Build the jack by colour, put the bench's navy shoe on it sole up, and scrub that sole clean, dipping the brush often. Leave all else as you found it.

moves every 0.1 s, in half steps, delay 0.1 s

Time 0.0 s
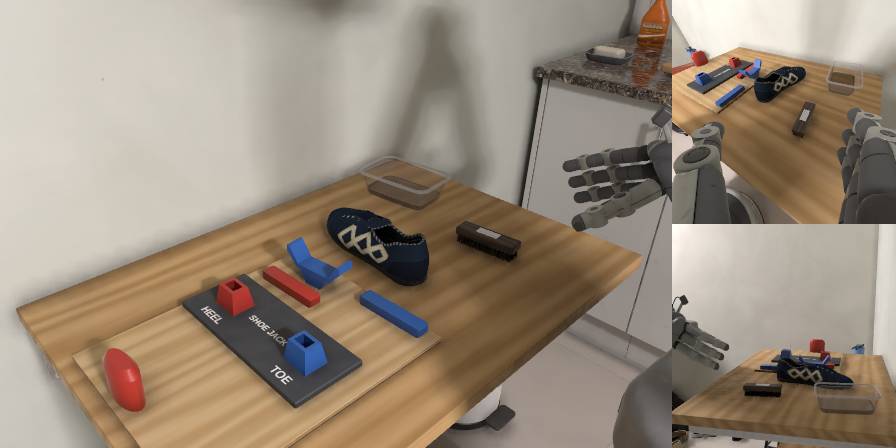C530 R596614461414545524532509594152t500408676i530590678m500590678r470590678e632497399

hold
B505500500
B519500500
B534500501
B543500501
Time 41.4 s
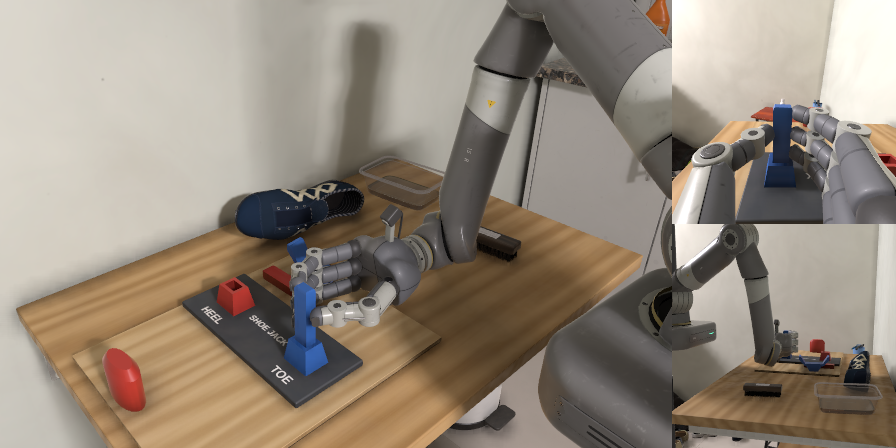C530 R489626408423500436436502577018t500476675i530517678m500517678r470518678e567530450

hold
R508500497
R506498498
R503500500
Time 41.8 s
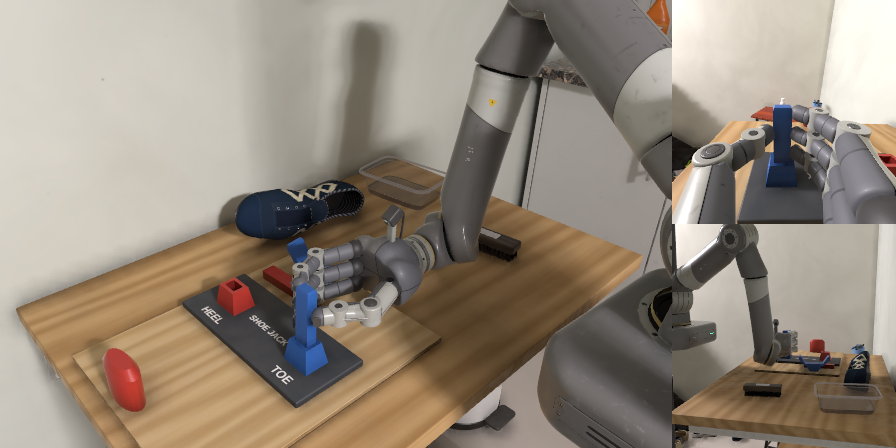C530 R490626408423500436436501577018t500476675i530517678m500518678r470519678e567530449

R500502500
R502504499
R503504500
R503506500
R503504498
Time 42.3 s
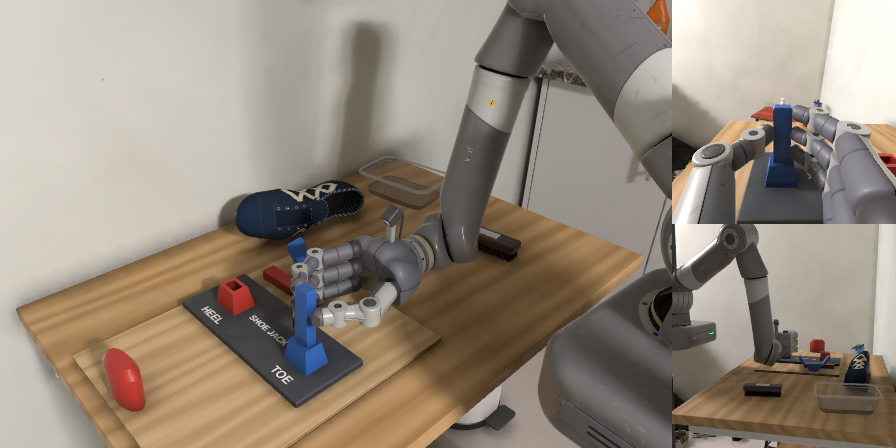C530 R490626408423500436436502577018t500476675i530517678m500518678r470518678e567530450

R505502494
hold
R504500495
R502498493
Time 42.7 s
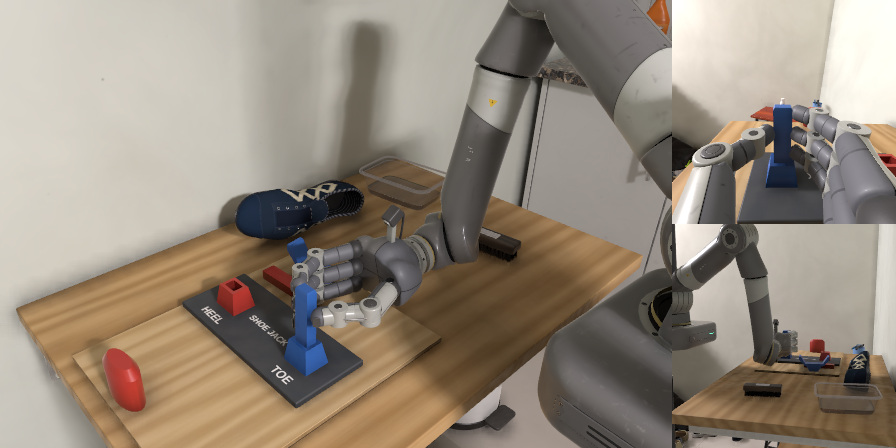C530 R490626408423500436436501577018t500477675i530517678m500518678r470519678e567530449

R501500494
hold
R500502497
hold
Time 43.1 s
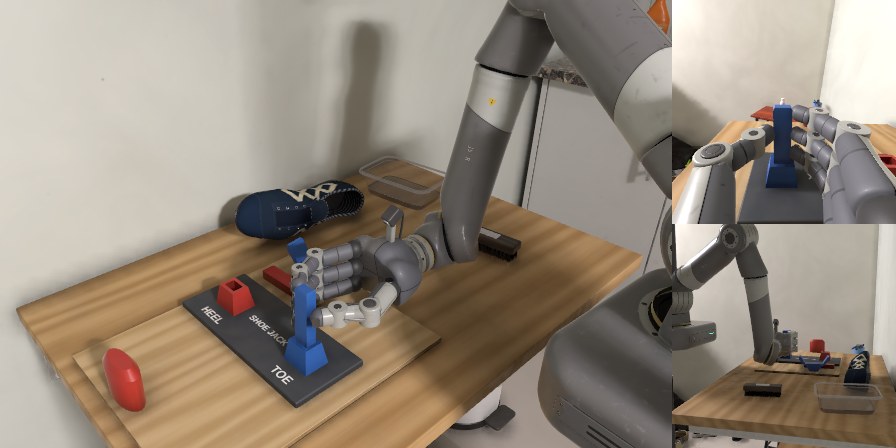C530 R489626407423500436436501577018t500477675i530517678m500518678r470519678e567530449

hold
R502504496t500517493i500491496m500490496r500489496
R502506496t500506498i500497499m500497499r500496499
Rt500499500i500501500m500501500r500501500
R502506496t500498500i500502500m500502500r500502500
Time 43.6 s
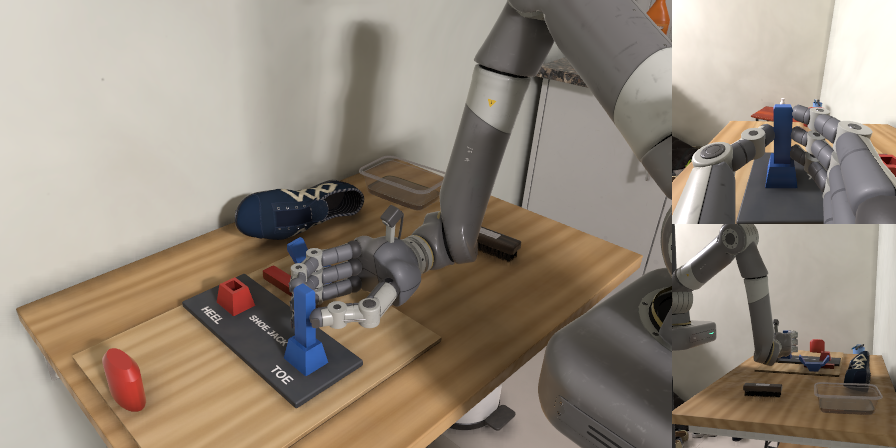C530 R489626407423500436436501577020t500476675i530518678m500519678r470520678e567530449

Rt500497500i500503500m500503500r500503500
R502502499t500496500i500504500m500503500r500503500
Rt500488500i500515499m500513499r500513499
Rt500486500i500517499m500516499r500517499
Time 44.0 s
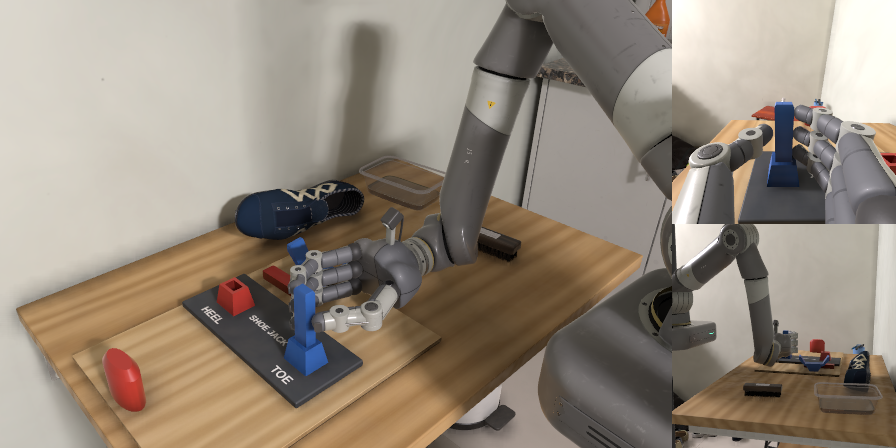C530 R490627407423500436436502577031t500471675i530525678m500525678r470526678e567531450

Rt500490501i500513500m500513500r500512500
Rt500495500
Rt500498500
R500494500t500496500i500504500m500504500r500503500
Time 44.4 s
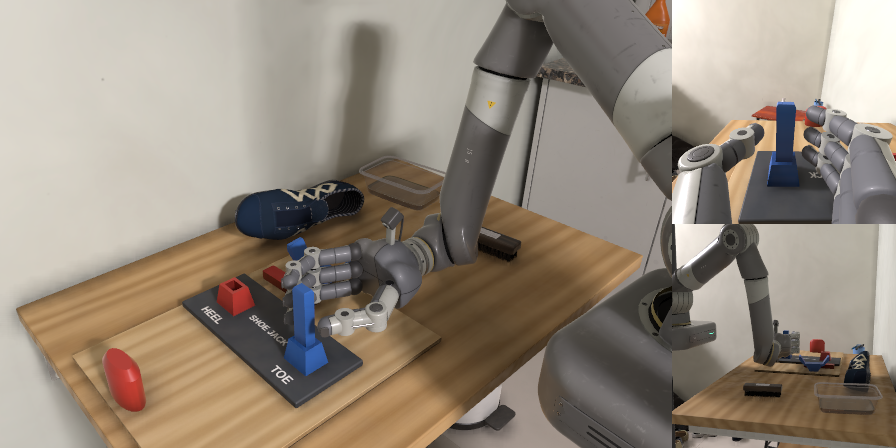C530 R490627407423500436436502577053t500461676i530537678m500537678r470538678e567531450

R500470500505500496500t500494500i500506500m500506500r500505500
R500444500509500491500r500505500
R500430497511500485500e528402430
R500428500515500479500e547398419
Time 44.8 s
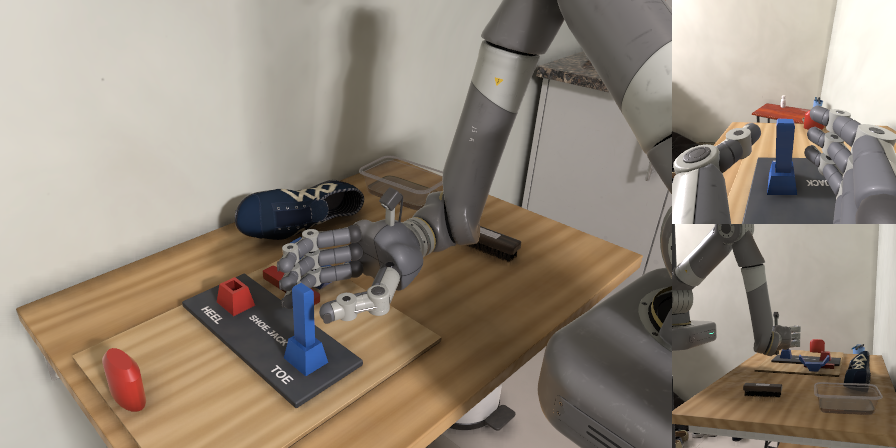C530 R490617407423509436436502577063t500456676i530542678m500543678r470542678e570516440

R500434507515504477500e546400404
R501442514512508472500e531410393
R501454522508514470500
R500470527504520472500
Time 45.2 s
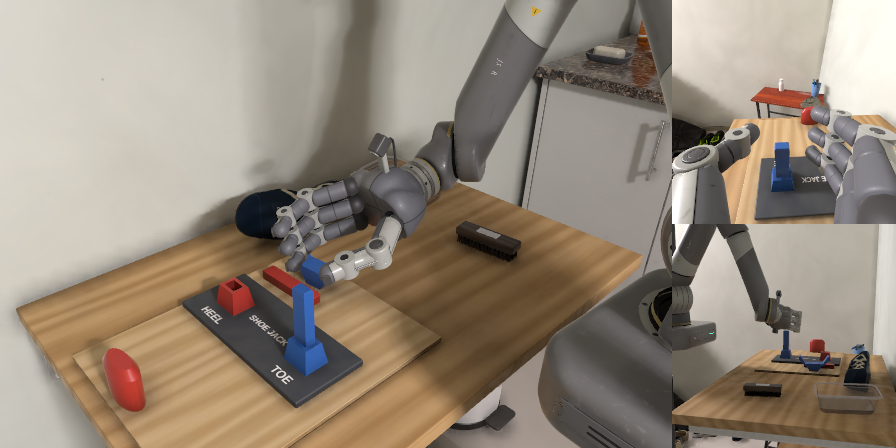C530 R490604410424531443442507581064t500455676i530543678m500543678r470543678e578496417

R501484529502522472500
R499492533500524473500
R499496533500524473500
R501498532500524473500
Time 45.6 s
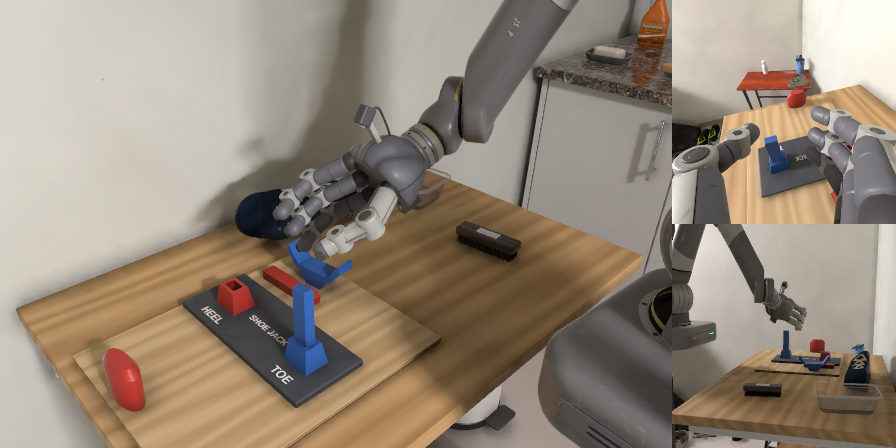C530 R490602417423547457460518590064t500455676i530543678m500543678r470543678e581490403

R501500532502522472500
R500502530502522472500
R499504533500524470500
R499506533500524470500
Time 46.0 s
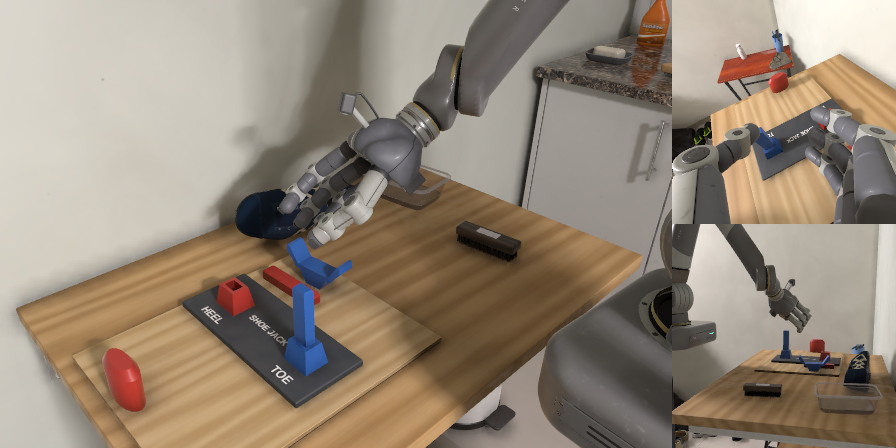C530 R490603425429564470481524595064t500455676i530543678m500543678r470543678e582487394

R498506531502524472500
R500508530502524472500
R500508530502524472500
R499508533502524472500
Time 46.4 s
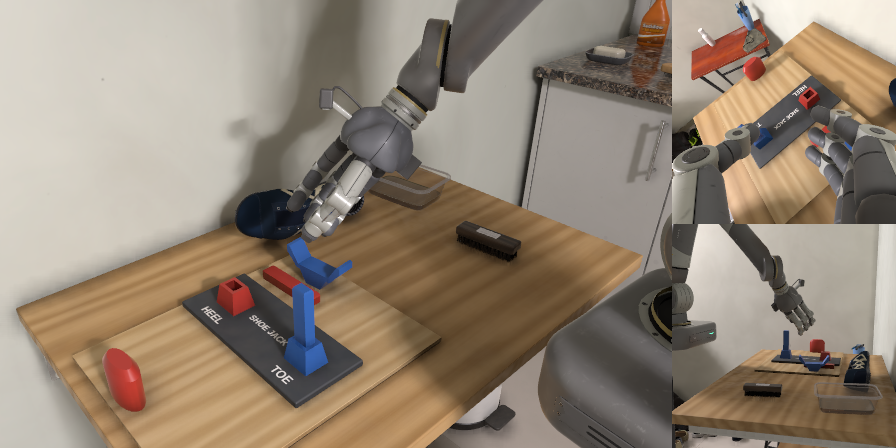C530 R490605432440578482504526597064t500455676i530543678m500543678r470543678e582486391

R498508534502524472500
R498510534499524471500
R498512531499524471500
R499514533500524470500
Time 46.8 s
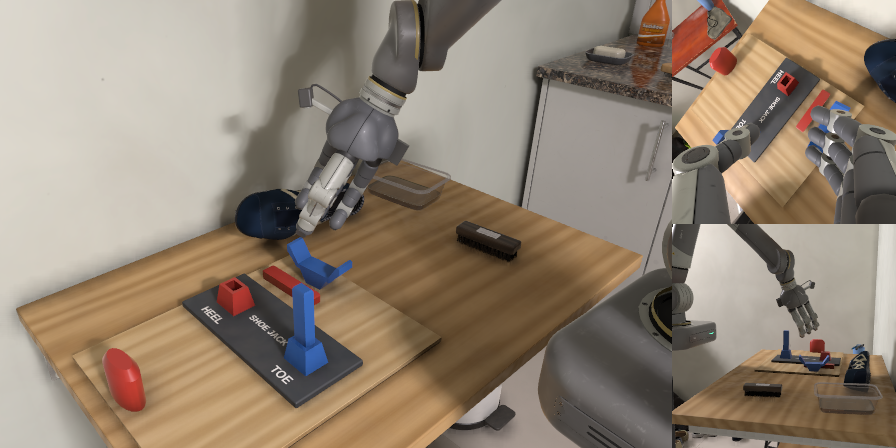C530 R490608440456589491526523594064t500455676i530543678m500543678r470543678e578487392

R498516531502522472500
R496516532502524472500
R496520532500524470500
R498524531500524470500
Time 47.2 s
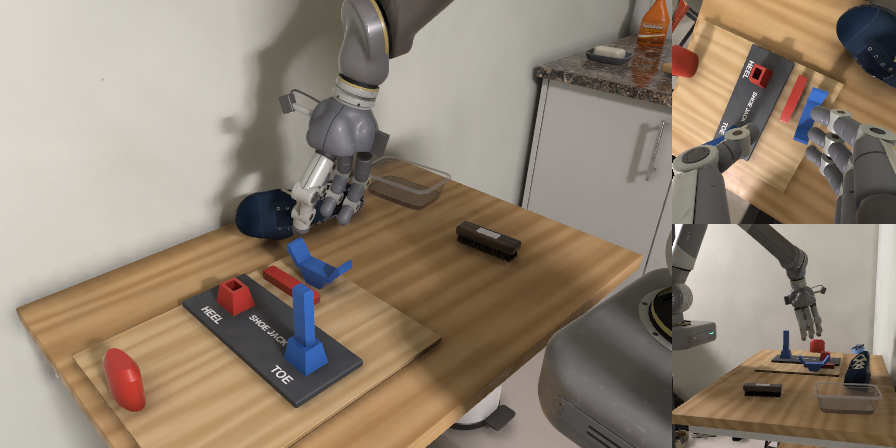C530 R490612447475597497546515587064t500455676i530543678m500543678r470543678e569490395

R498528531502524472500
R498528531501522474500
R497526527501518477500
R498522521501514482500
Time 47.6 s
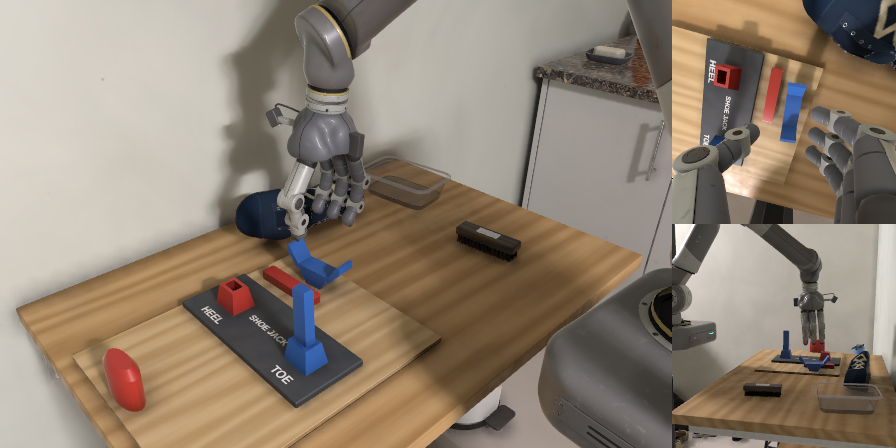C530 R490618454495600500562504578064t500455676i530543678m500543678r470543678e557496399

R499514513501510487500
R501506504
hold
hold
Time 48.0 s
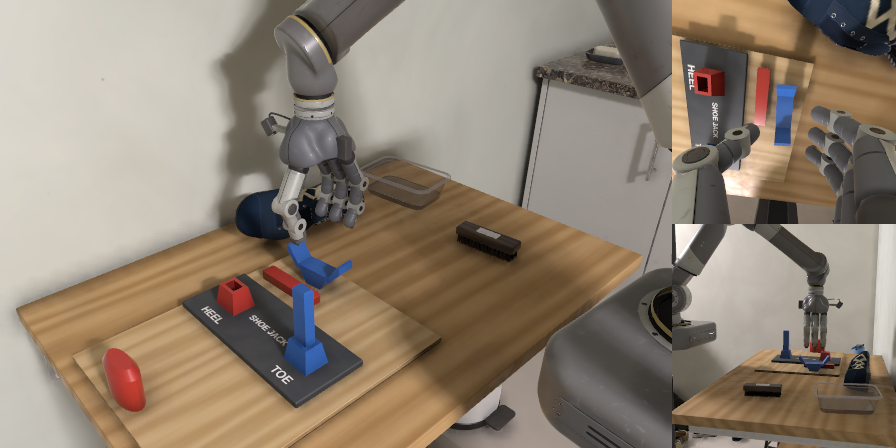C530 R490620456500600500565500576064t500455676i530543678m500543678r470543678e553498401

hold
R501524502t500508500i500491500m500491500r500492500
R504552502500502500500t500512500i500488500m500488500r500488500
R504572502t500502500i500499500m500499500r500499500
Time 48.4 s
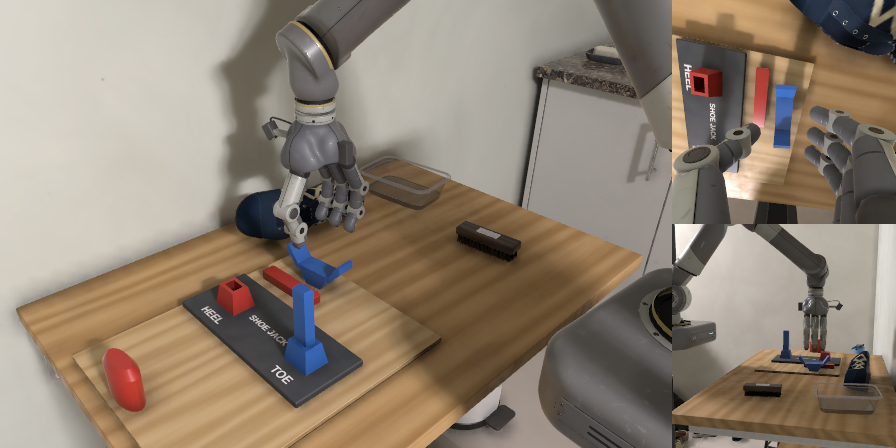C530 R490625456500600500566500575053t500461676i530536678m500537678r470537678e551500402

R501576502t500511498i500495499m500495499r500495499
R500564500t500502500i500499500m500499500r500499500
R500546500501500502500t500510498i500493499m500493499r500493499
R502522499t500501501i500497500m500497500r500498500
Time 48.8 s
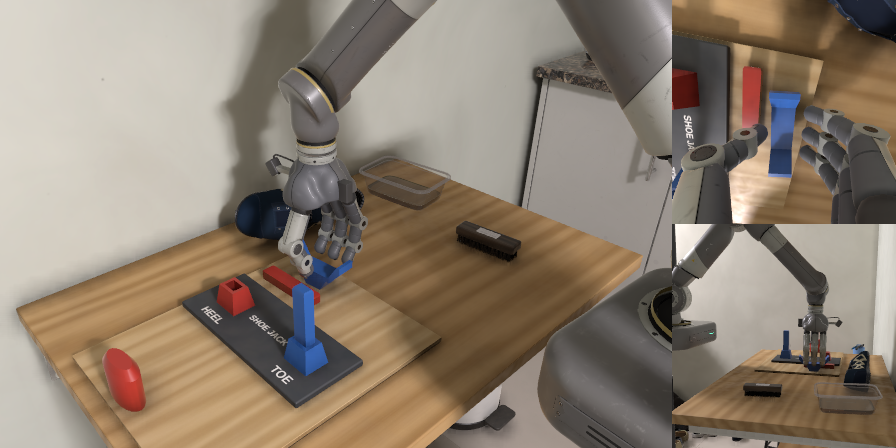C530 R490639456500600500566500575043t500467675i530533678m500533678r470533678e546505406

R502506499t500505499i500497499m500497499r500497499
Rt500512497i500493499m500494499r500494499
Rt500498501i500500501m500500501r500499501
Ri500501501m500501501
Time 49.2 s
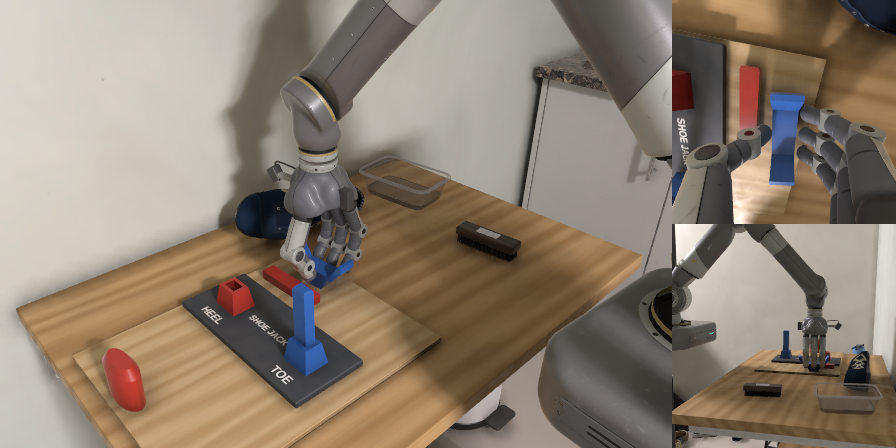C530 R491640456500600500566500575031t500474674i530528677m500528677r470529677e546505406

R500500500t500496502i500498501m500498501r500498501
R500502500t500499501i500495500m500495500r500495500
R498504501i500495500m500495500r500495500
Ri500494500m500495500r500495500
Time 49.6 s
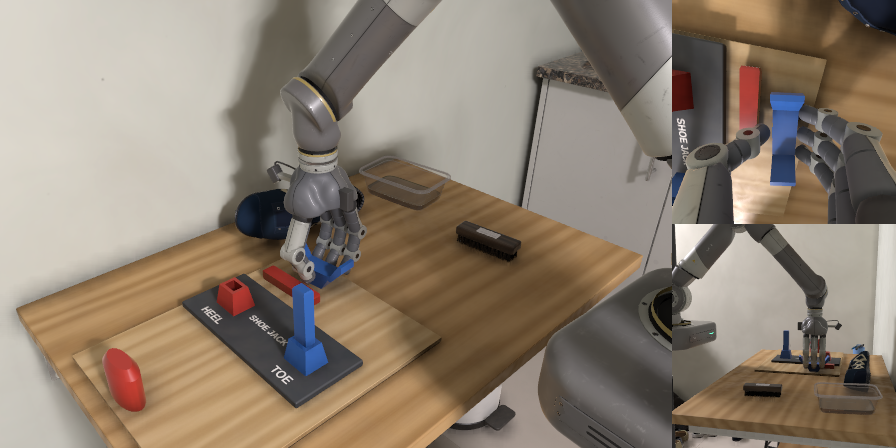C530 R490640456500600500566500575033t500469676i530525678m500526678r470526678e545505406

Ri500495500m500495500r500495500
Ri500494500m500495500r500495500
Ri500499500m500495500r500494500
Rt500506498i500498499m500498499r500498499
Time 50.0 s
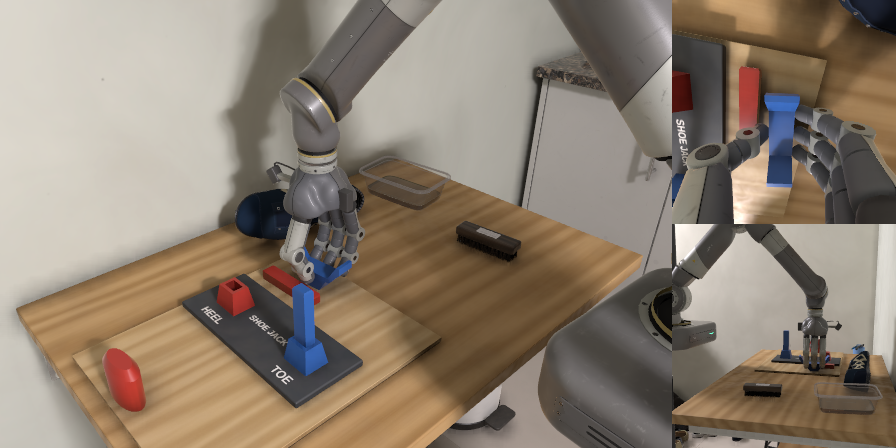C530 R490640456500600500566500575030t500468676i530521679m500521679r470522679e545505406

Rt500516495i500493497m500494497r500494497
Rt500525491i500488496m500490496r500490496
Rt500526490i500487495m500488495r500488495
Rm500487496r500487496
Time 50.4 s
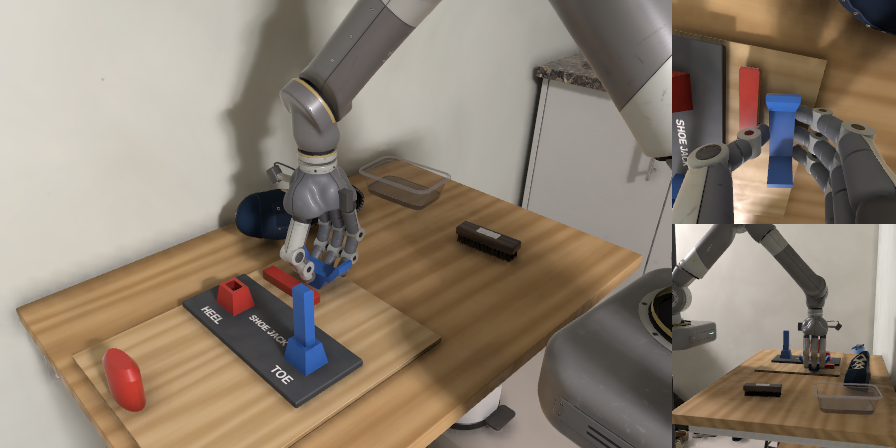C530 R490641456500600500566500575026t500471675i530521678m500521678r470521678e545505406

hold
R502496499
R502476499t500524491i500486495
R501452494501496502500
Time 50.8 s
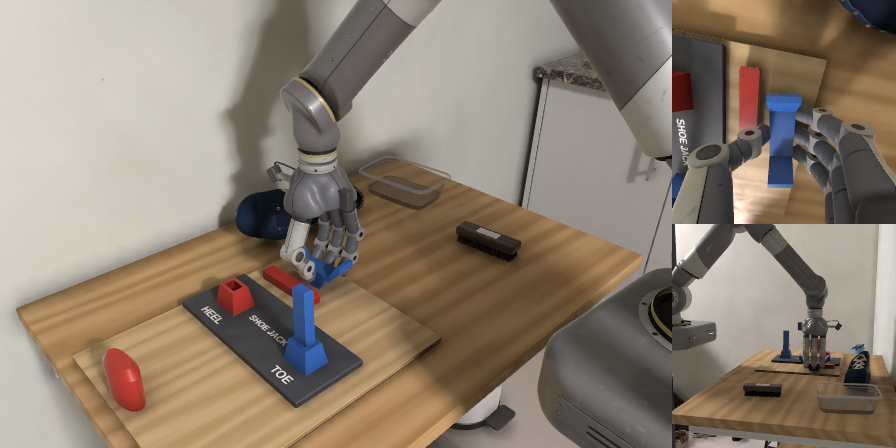C530 R490639456500600500566500575026t500471675i530521678m500521678r470521678e546504406

R499446481505486506500
R499452468509476509500
R499462461511470509500
R498470460511468509500
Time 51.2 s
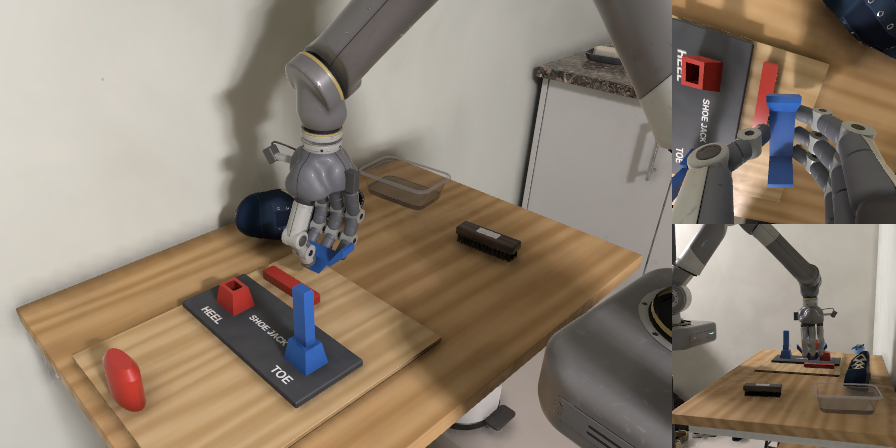C530 R490628450494600506553499585026t500471675i530521678m500521678r470521678e555497398

R498476460511468509500
R498476460511468509500
R499474458511468509500
R499474458510468510500
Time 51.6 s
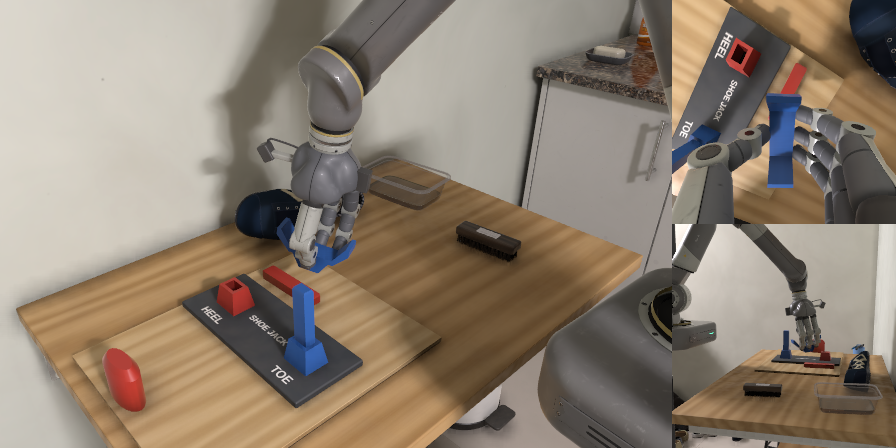C530 R489622441484598512531493595026t500471675i530521678m500521678r470521678e564491391

R498474460508466507500
R498474460508466504500
R497474458506466501500
R495472456504466499500
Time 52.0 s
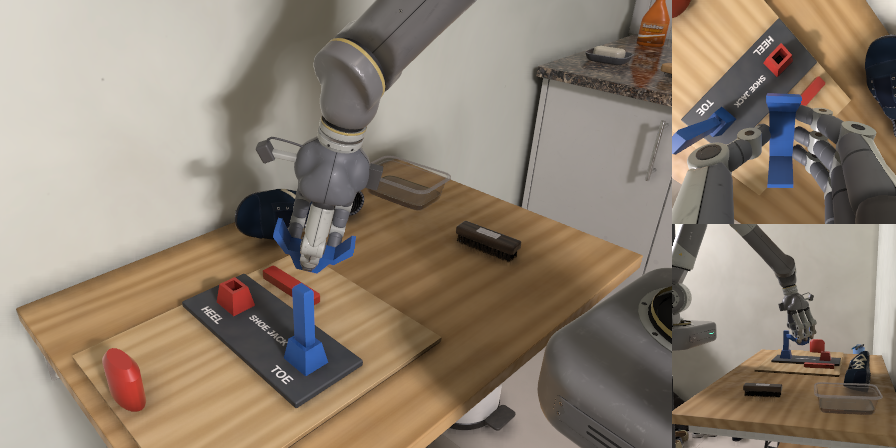C530 R489617432477596513506488599026t500471675i530521678m500521678r470521678e572487386

R497472458503466498500
R497472458502464493500
R496474461500466490500
R493474460499468488500
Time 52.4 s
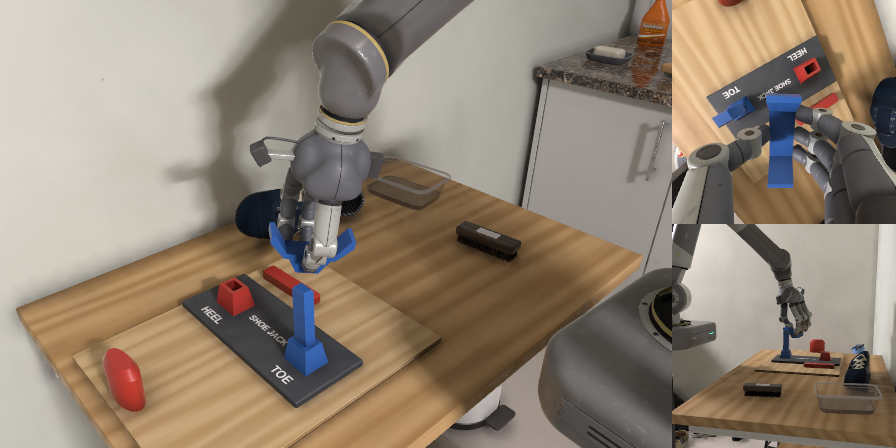C530 R488611423478597509479486597026t500471675i530521678m500521678r470521678e576486383

R495474459501468487500
R496474461499468486500
R494474462498468484500
R493476460498468484500
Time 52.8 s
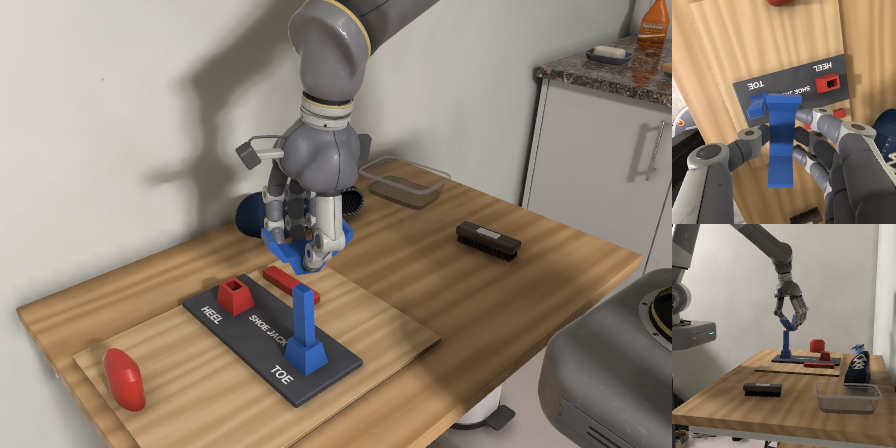C530 R487605414487599505454490588026t500471675i530521678m500521678r470521678e576486381

R494478462499468486500
R495484466499472486500
R495504476497480490500
R497522485498488494500
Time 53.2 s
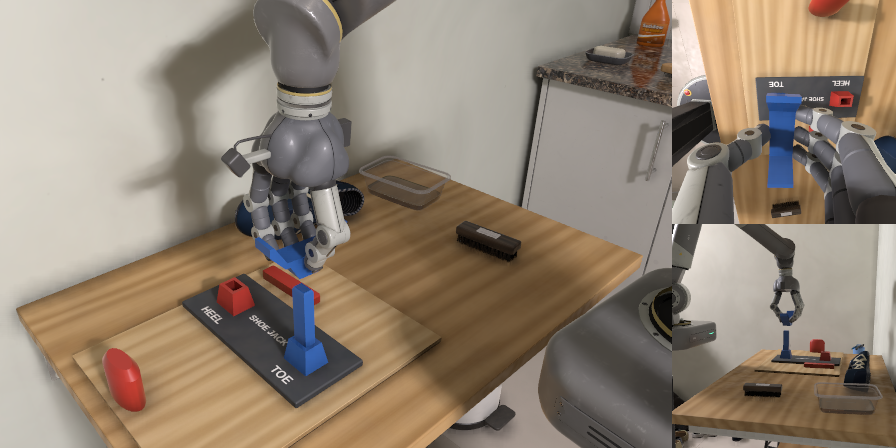C530 R486602406496600502436496577026t500471675i530521678m500521678r470521678e573487382

R500518493
hold
R500500500500500500500
hold
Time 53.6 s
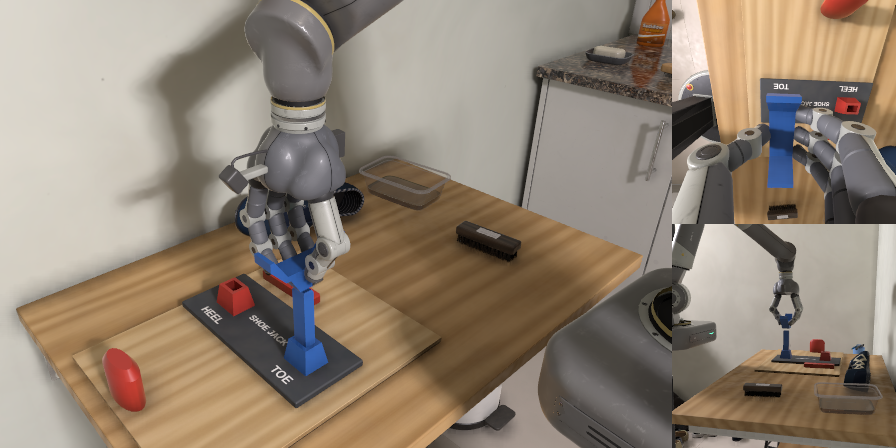C530 R486605405497600502435497576026t500471675i530521678m500521678r470521678e571487382

hold
R501502502
R501506502
R500510500
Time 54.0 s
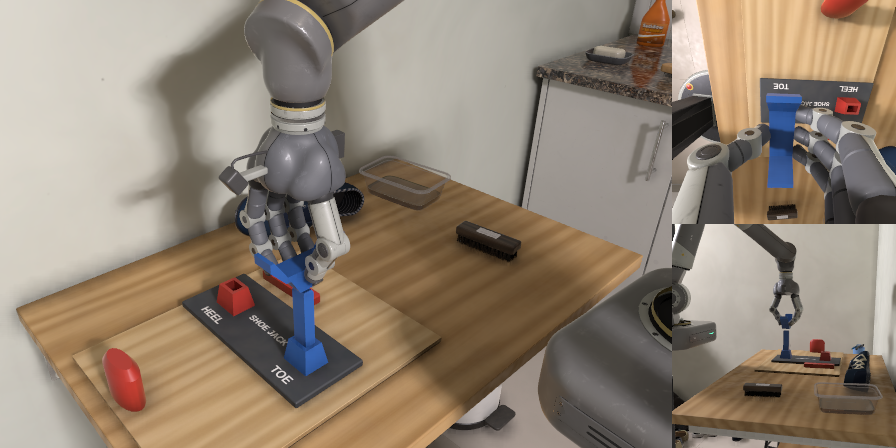C530 R486606406497600502435497575026t500471675i530521678m500521678r470521678e571487383

R500510500
R502510499
R502510499
R500510500
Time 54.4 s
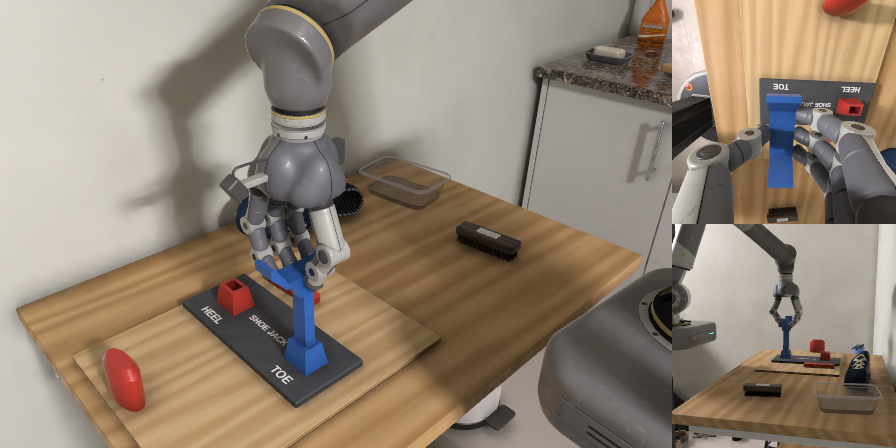C530 R486608405497600502435497576026t500471675i530521678m500521678r470521678e570488383

R500510500
R500512500
R500510500
R500510500
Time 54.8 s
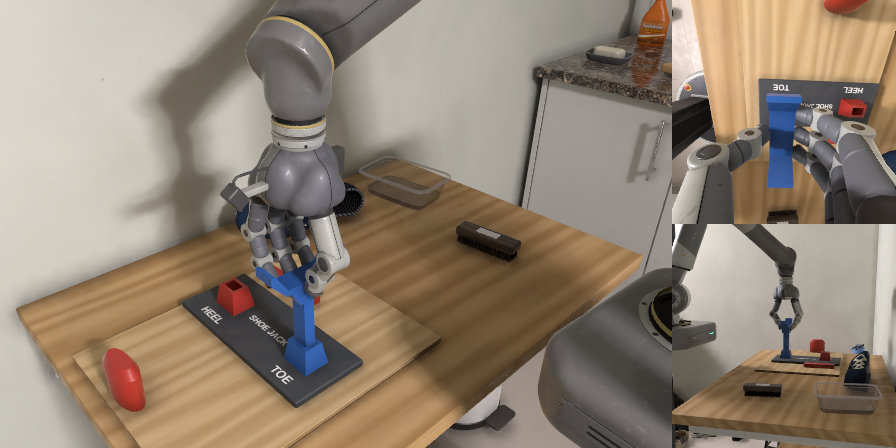C530 R486611405497600502435497576026t500471675i530521678m500521678r470521678e568488384

R500510500
R500510500
R500510500
R500512500
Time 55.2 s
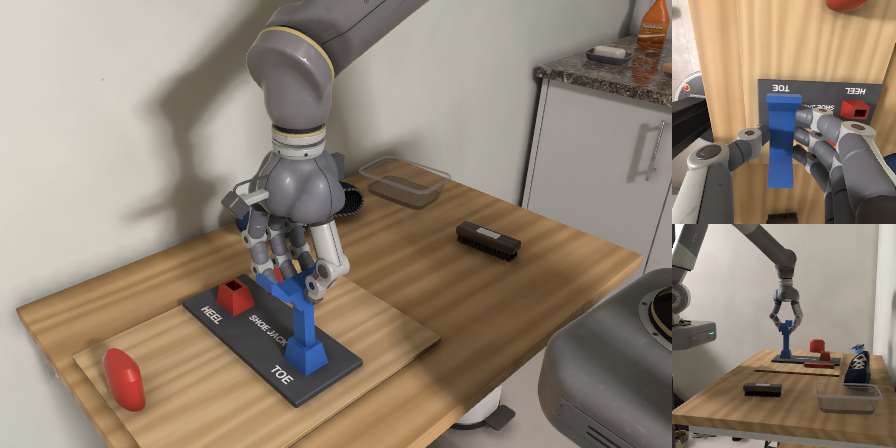C530 R486613405497600502435497576026t500471675i530521678m500521678r470521678e567488384

R500512500
R501512502
R500500500
Rt500523492m500486495r500486495
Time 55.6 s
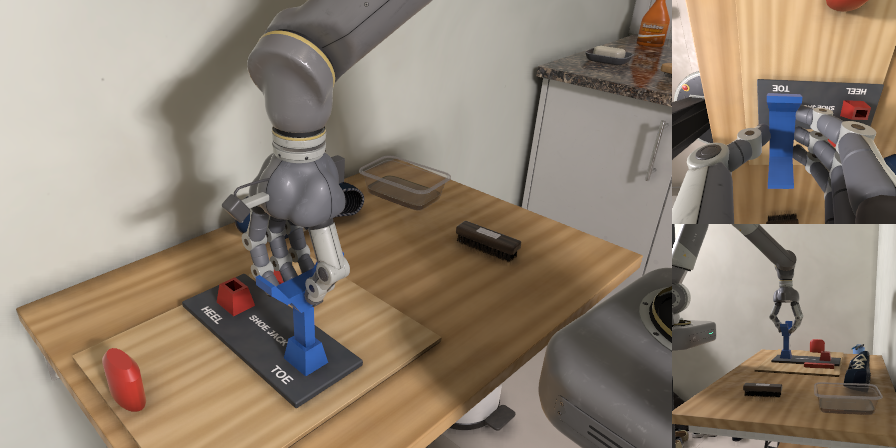C530 R486613405497600502435497576026t500472675i530521678m500521678r470522678e567488384

hold
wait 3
R501504502t500517495i500490497m500490497r500490497
R501506502t500505499i500497499m500497499r500497499
Rt500499500i500501500m500501500r500501500
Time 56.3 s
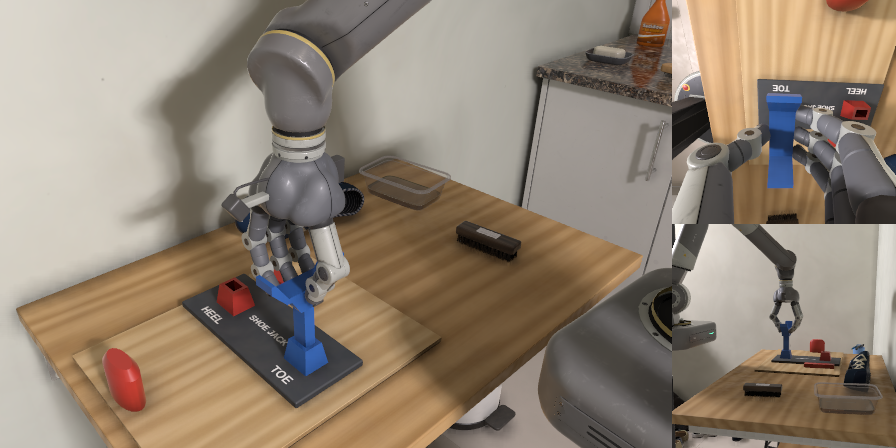C530 R486613405497600502435497576027t500471676i530521678m500521678r470521678e567488384

Rt500498500i500502500m500502500r500502500
R500506500t500497500i500503500m500503500r500503500
Rt500496500i500505500m500505500r500505500
Rt500486500i500516500m500516500r500515500
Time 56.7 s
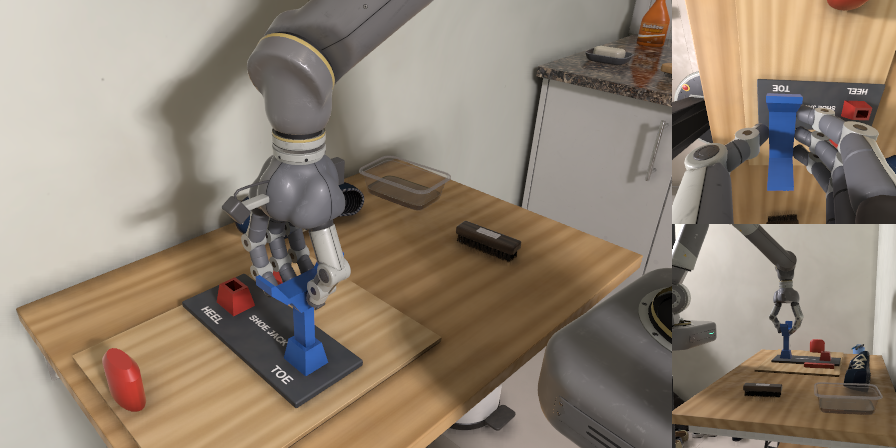C530 R486614405497600502435497576034t500468676i530524678m500525678r470525678e567489385

Rt500485500i500518500m500518500r500518500
Rt500490500r500514500
Rt500496500
R502496499t500504500i500498500m500498500r500498500
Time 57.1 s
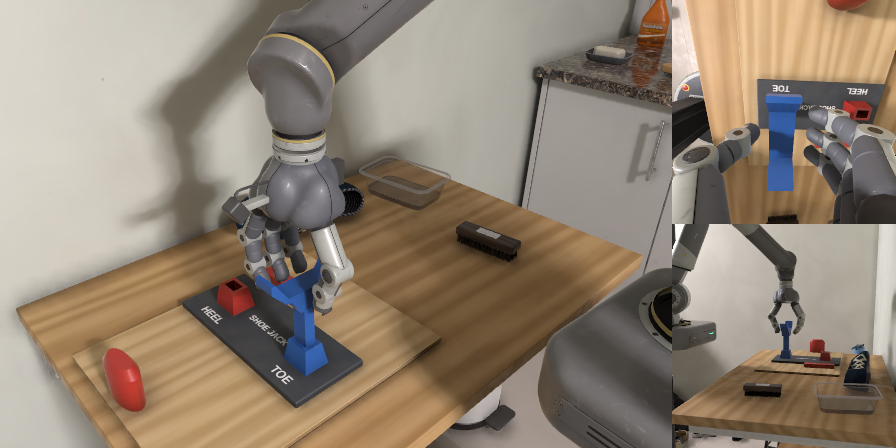C530 R486614405497600502435497576063t500455676i530542678m500542678r470542678e567489385

R502470499t500505500i500496500m500496500r500496500
R500444503498502501500t500503500i500497500m500497500r500497500
R498438514499512506500t500507499i500496499m500496499r500496499
R497448527500524510500t500501500i500499500m500499500r500499500
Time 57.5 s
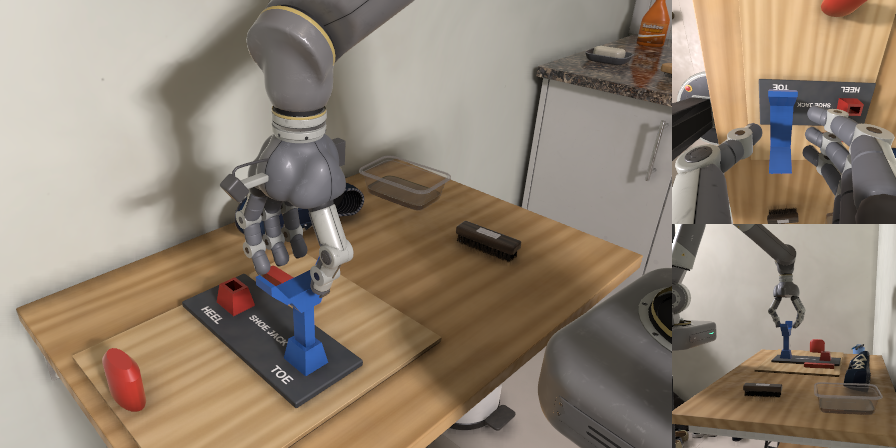C530 R485604407495600502438496578055t500460676i530538678m500538678r470538678e572487382

R495468534499530513500
R494486536501532514500
R493500538501534514500
R494504536501534514500
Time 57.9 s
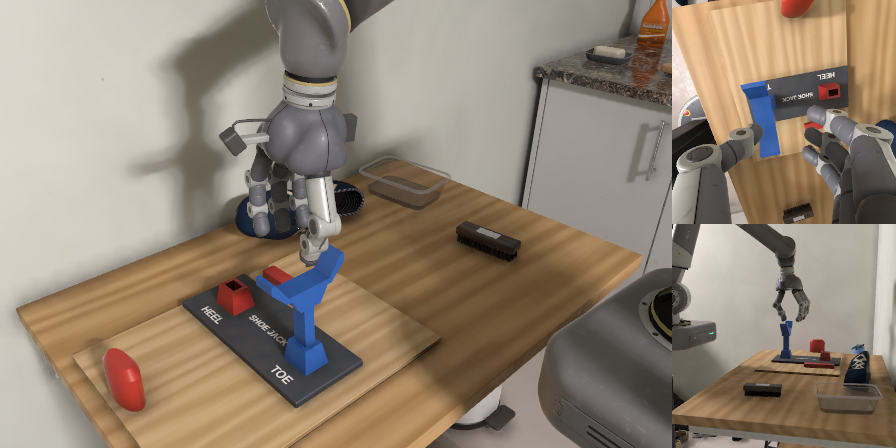C530 R484600414486599504459490591054t500460676i530538678m500538678r470538678e576486381

R496508538499532516500
R496510538500532517500
R494512536502534516500
R493512535501534514500
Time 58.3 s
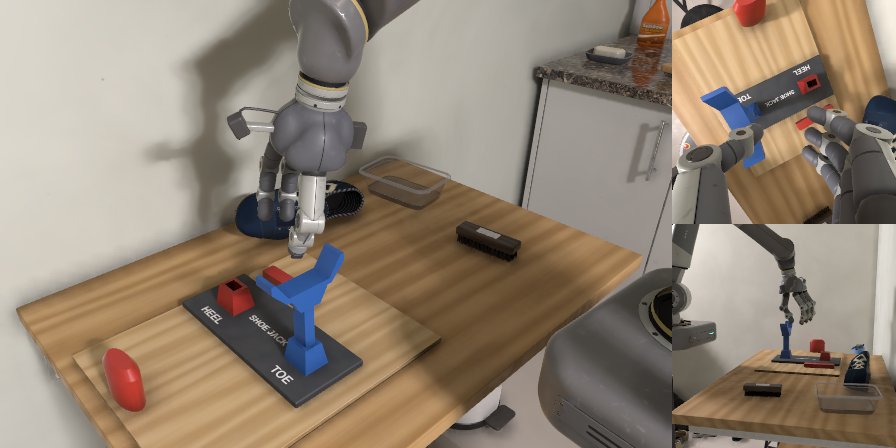C530 R482602423476597509485487598055t500460676i530538678m500538678r470538678e577485382

R493514538499534513500
R493516538498534511500
R491518539496534508500
R491520539494534502500
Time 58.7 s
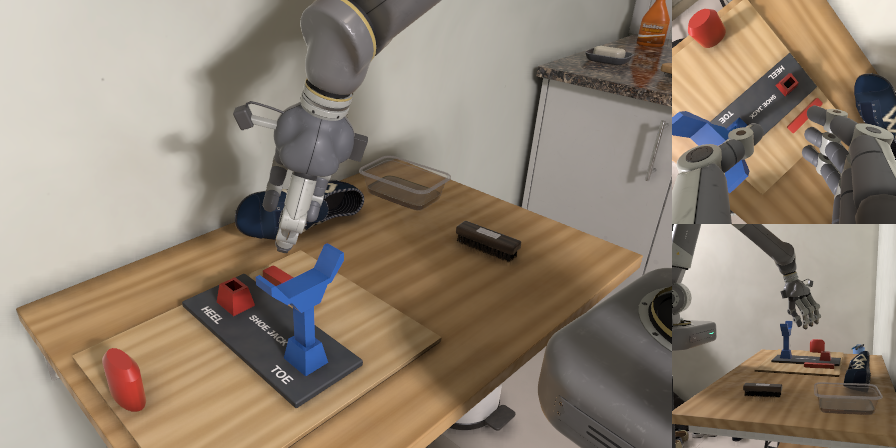C530 R481606431471595514512489599055t500460676i530538678m500538678r470538678e574486384

R491520541492536499500
R491520539490534497500
R491522539490534497500
R489524540490534497500
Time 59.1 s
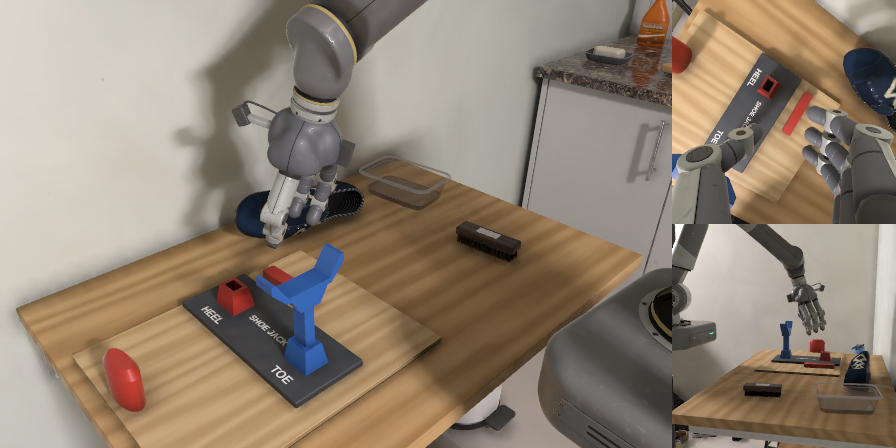C530 R479610440477596514538495592055t500460676i530538678m500538678r470538678e566490389

R491528541490534497500
R492532540490534497500
R493536538489534498500
R492536536492532499500
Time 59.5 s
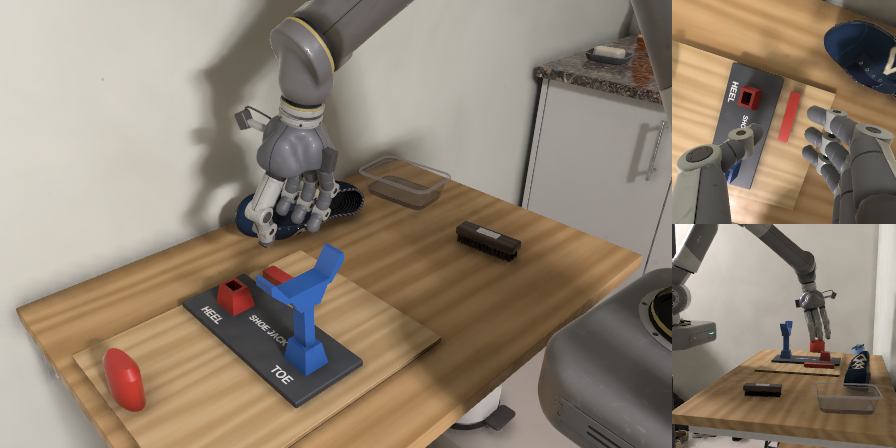C530 R477618449483598511561502579055t500460676i530538678m500538678r470538678e557495395

R492532530493526498500
R495524521494518499500
R498512511
R500502503500502500500
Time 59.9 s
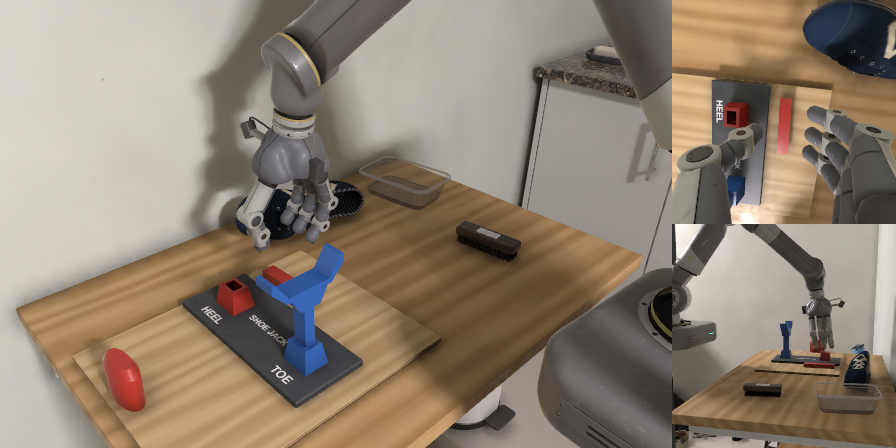C530 R476623454486599509572504570055t500460676i530538678m500538678r470538678e551499399

hold
hold
R498512501496500495500t500504500i500496500m500496500r500496500
R497524502492500489500t500512500i500488500m500488500r500488500
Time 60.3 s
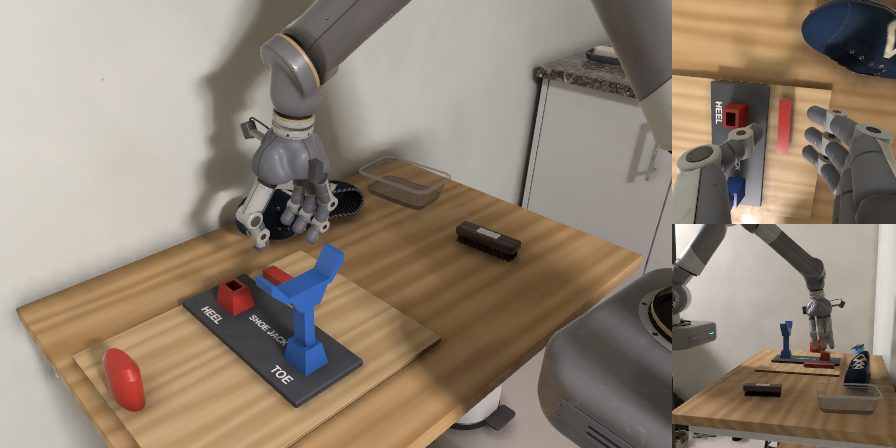C530 R476624453487599508572504569053t500461676i530537678m500537678r470537678e550499399

R492536506490500483500t500501500i500499500m500499500r500499500
R492544506489500481500t500507498i500496499m500496499r500496499
R495554504491498487500t500503500i500496500m500496500r500496500
R498558501495500494500t500504500i500495500m500495500r500495500
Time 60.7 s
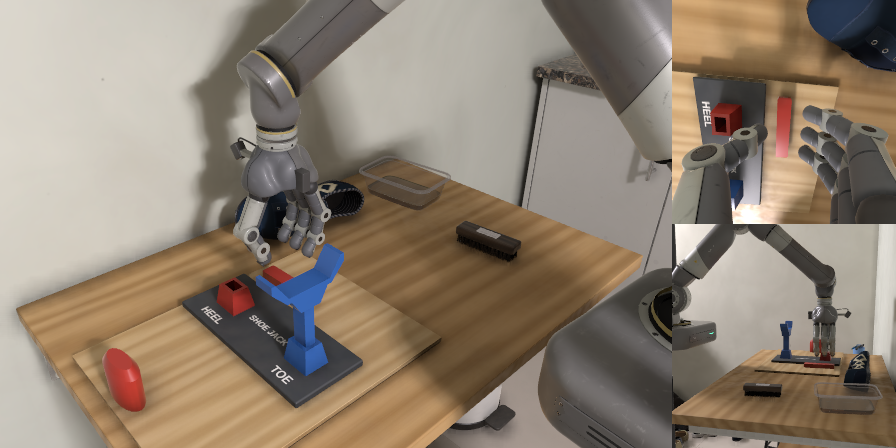C530 R474634454499600500572500570039t500468675i530530678m500531678r470531678e540508405

R500548500t500503501i500495500m500496500r500496500
R501534502t500503500i500498500
R508520507t500512496i500494498m500494498r500494498
R514508512t500502500i500499500m500499500r500499500
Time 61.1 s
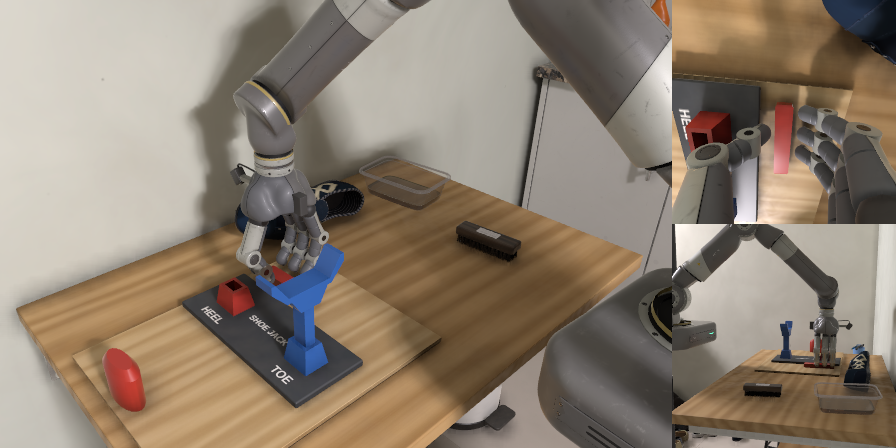C530 R475642455500600500572500569030t500473675i530525678m500526677r470526678e537512408

R514504512t500507498i500495499m500496499r500496499
R511506512t500503500i500497500m500498500
Rt500496502i500502501m500501501r500501501
hold
